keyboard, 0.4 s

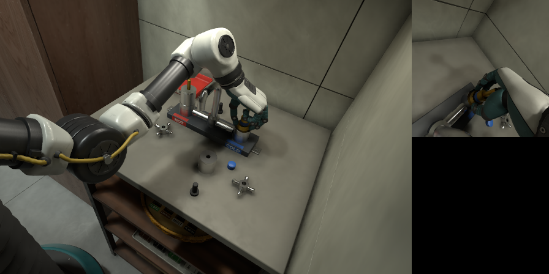R 149 423 497, 0 100 0, 99 0 -10, 26, tips 15 27 124, 24 68 125, 6 67 125, -10 40 64, -21 39 57. Base. Camera 500, 8 70 71, 99 -11 0

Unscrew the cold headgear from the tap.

> s1 q40 x15 thumb -1 0 0 ring 0 0 -4 little 0 1 -3
